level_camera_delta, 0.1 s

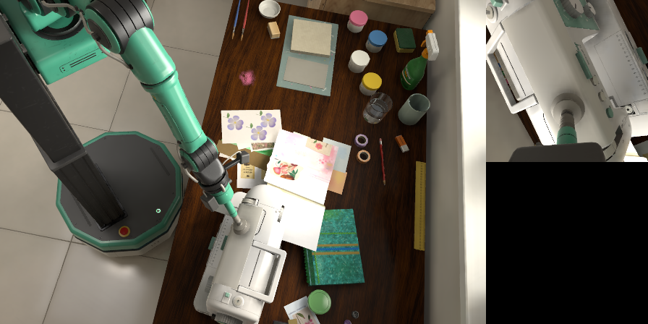R 73 1096 290, 40 83 -39, -60 55 57, 40. Camera 2123, 6 92 40, 100 -7 0

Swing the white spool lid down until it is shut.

R501507499500500500500
